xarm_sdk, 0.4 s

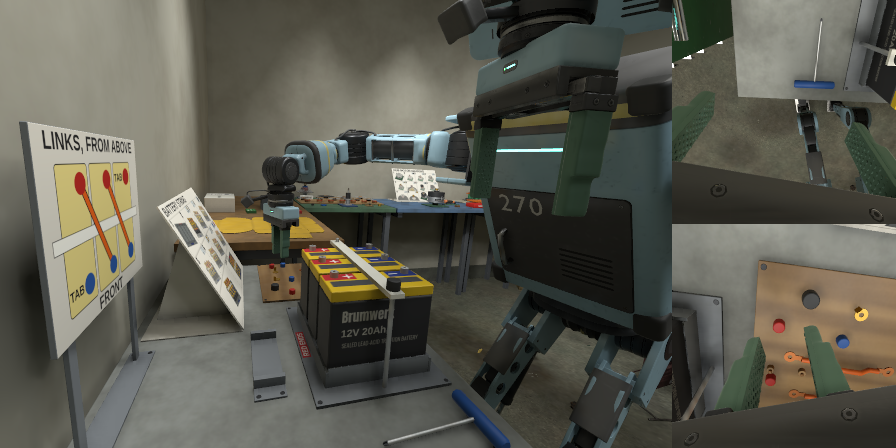R 521 -411 121, -1 0 -100, 19 -98 0, 34. L 471 176 335, -1 0 -100, -34 -94 0, 110. Base. Camera 751 364 352, -44 -88 -19, -90 44 5
right.set_servo_cartesian([520.8, -410.6, 121.1, -179.8, 0.6, 11.0])
right.set_gripper_position(263)
left.set_servo_cartesian([470.5, 176.3, 334.8, 179.9, 0.3, -20.1])
left.set_gripper_position(846)
base.move(0.0, 0.0, 0.0)

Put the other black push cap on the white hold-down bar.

right.set_servo_cartesian([524.3, -441.8, 59.3, -180.1, 0.3, 6.8])
left.set_servo_cartesian([470.3, 176.1, 333.4, 179.9, 0.4, -20.1])
base.move(0.2, 0.0, 0.0)
